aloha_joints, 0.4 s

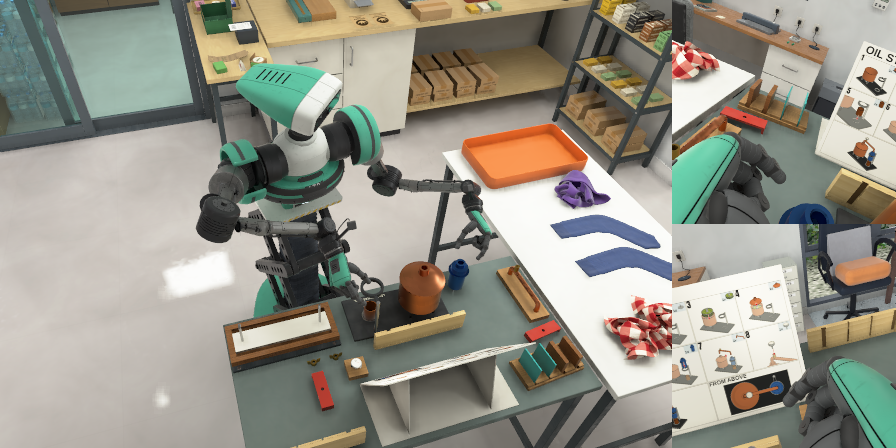R joints 119 33 -125 130 -148 73 -7, 486 -25 211, 45 54 -71, 76 -65 -1, 43, tips 15 7 125, 14 86 125, 6 43 74, -10 40 66, -22 39 60. L joints 0 23 37 106 72 -72 16, 469 390 150, 31 -75 -58, -93 -38 0, 40, tips 15 -9 125, 15 -85 126, 6 -43 74, -10 -40 66, -22 -39 60. Torso joints 253. Base. Camera 1293 -584 1466, -61 35 -71, 49 87 1
[0.008, 0.394, 0.645, 1.847, 1.251, -1.252, 0.277, 0.42, 0.015, -0.009, 0.125, 0.015, -0.085, 0.126, 0.006, -0.043, 0.074, -0.010, -0.040, 0.066, -0.022, -0.039, 0.060, 2.078, 0.576, -2.174, 2.274, -2.583, 1.273, -0.127, 0.45, 0.015, 0.007, 0.125, 0.014, 0.086, 0.125, 0.006, 0.043, 0.074, -0.010, 0.040, 0.066, -0.022, 0.039, 0.060, 0.253, 0.000, 0.000, 0.000]

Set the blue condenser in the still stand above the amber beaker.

[0.009, 0.396, 0.647, 1.855, 1.252, -1.256, 0.285, 0.43, 0.015, -0.009, 0.125, 0.015, -0.084, 0.126, 0.006, -0.043, 0.074, -0.010, -0.040, 0.066, -0.021, -0.039, 0.060, 2.053, 0.691, -2.217, 2.025, -2.648, 0.847, -0.390, 0.45, 0.015, 0.007, 0.125, 0.014, 0.086, 0.125, 0.007, 0.043, 0.073, -0.010, 0.040, 0.065, -0.022, 0.040, 0.059, 0.251, 0.000, 0.000, 0.000]
